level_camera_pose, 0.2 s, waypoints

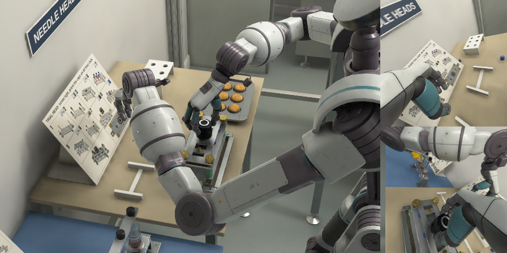R 18 1176 1424, -1 100 0, -88 -1 -47, 46, tips 20 24 153, 34 90 155, 8 90 155. L -231 1156 1440, 0 100 0, 61 0 -80, 38, tips 21 -29 153, 34 -87 154, 9 -87 154. Base. Camera 1349, -2 64 77, 100 3 0
R505794606499600500412499453046t500500500i500500500m500500500 L442789610500600500561500420038t500500500i500500500m500500500 B500500500

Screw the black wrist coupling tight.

R505793606499600500400499508032t503517497i499490498m500490498 L442789610500600500561500420039i499500500 B499500500
